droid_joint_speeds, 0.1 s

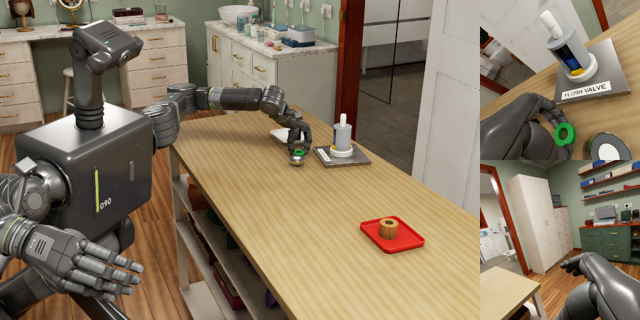R joints 18 52 43 142 -105 83 -111, 389 -303 227, 50 65 -58, 87 -42 28, 96, tips 15 -12 123, 21 106 124, 4 106 125, -13 107 122, -28 104 102. L joints 108 117 -96 110 54 -76 63, 275 668 17, 0 0 -100, -40 -91 0, 30, tips 15 -23 124, 24 -67 126, 6 -67 125, -10 -41 64, -21 -39 58. Torso joints 194. Base. Camera 888 -785 699, -46 79 -41, 87 49 -2

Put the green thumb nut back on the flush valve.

[0.00, 0.00, 0.00, 0.00, 0.00, 0.00, 0.00, 0.00, 0.000, 0.000, 0.000, 0.000, 0.000, 0.000, 0.000, 0.000, 0.000, 0.000, 0.000, 0.000, 0.000, 0.000, 0.000, 0.00, -0.02, 0.13, -0.01, 0.05, -0.12, -0.02, 0.86, 0.000, 0.000, 0.000, -0.001, 0.012, -0.003, 0.000, 0.000, 0.000, 0.000, 0.000, -0.011, 0.000, 0.000, 0.000, 0.000, 0.000, 0.000, 0.00]
